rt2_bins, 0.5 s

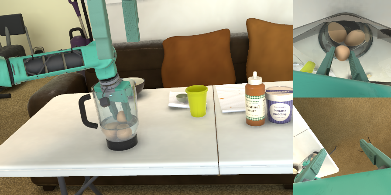R 470 76 427, 0 0 -100, 0 -100 0, 104. L 238 528 78, 5 25 -97, -98 17 0, 40. Base. Camera 698 -428 530, -34 88 -34, 94 32 -11

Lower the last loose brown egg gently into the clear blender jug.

0 128 128 128 128 128 128 0 128 128 128 128 128 128 124 128 128 128
